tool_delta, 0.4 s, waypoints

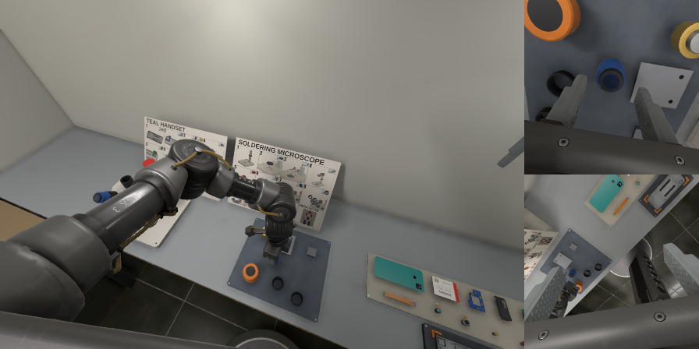R 447 257 211, 0 100 0, 55 0 -84, 110. L 45 742 294, 0 100 0, 40 0 91, 54. Base. Head 7 48. Camera 1628, 0 75 66, 100 0 0

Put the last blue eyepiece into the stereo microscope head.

L502499543500499500500 B500500500
